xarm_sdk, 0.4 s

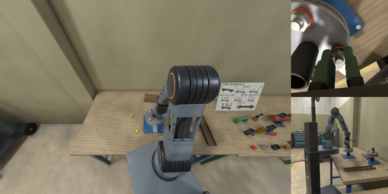R 321 -91 974, 0 0 -100, -79 -61 0, 18. Base. Head -21 48. Camera 14 138 1610, 63 -24 -74, -36 -93 0
arm.set_servo_cartesian([320.8, -90.6, 974.4, 180.0, -0.1, -52.2])
arm.set_gripper_position(165)
base.move(0.0, 0.0, 0.0)
head.move(-20.9, 47.7)

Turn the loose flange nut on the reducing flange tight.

arm.set_servo_cartesian([320.7, -90.6, 974.2, 180.1, 0.1, -102.7])
arm.set_gripper_position(2)
